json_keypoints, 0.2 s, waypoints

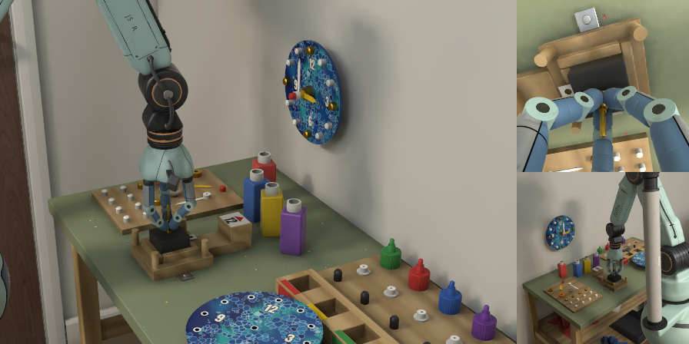R 352 -58 81, 0 0 -100, -71 70 0, 1, tips 0 -8 146, 7 4 146, -8 4 146. Base. Camera -145 -1325 779, 43 81 -41, 88 -47 1
{"arm": {"points": [351.9, -58.1, 200.8, 359.6, -65.4, 80.8, 344.8, -50.8, 80.8], "thumb": [0.0, -8.3, 145.9], "index": [6.9, 3.8, 146.3], "middle": [-7.9, 4.5, 146.2]}, "base": [0.0, 0.0, 0.000]}

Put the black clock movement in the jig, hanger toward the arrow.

{"arm": {"points": [351.9, -57.9, 195.4, 365.8, -71.4, 75.5, 338.4, -44.4, 75.4], "thumb": [0.0, 11.4, 133.3], "index": [-17.9, -10.6, 125.8], "middle": [17.1, -10.1, 125.8]}, "base": [-0.1, -0.1, 0.000]}
